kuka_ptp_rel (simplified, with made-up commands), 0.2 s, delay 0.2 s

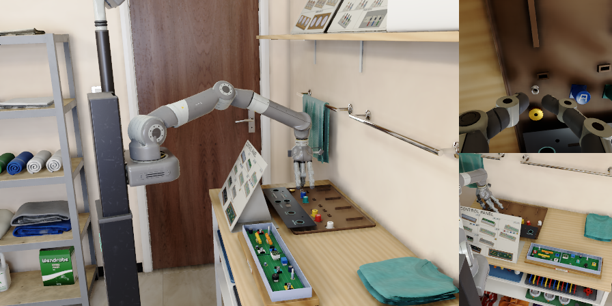R joints -24 71 -39 58 19 75 78, 774 73 60, -1 -2 -100, -36 -93 2, 16, tips 0 -21 176, 30 124 157, 0 18 178, -30 125 157. Torso joints 822. Base. Camera -190 -1717 738, 31 92 -26, 94 -33 -4

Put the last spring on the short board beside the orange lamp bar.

PTP_REL {A1 0.28, A2 1.10, A3 0.42, A4 -0.24, A5 0.70, A6 -1.19, A7 0.29}
GRIP(19.5)
SET_thumb({thumb_x 0.0, thumb_y -1.1, thumb_z 0.0})
SET_middle({middle_x 0.0, middle_y 0.9, middle_z 0.0})
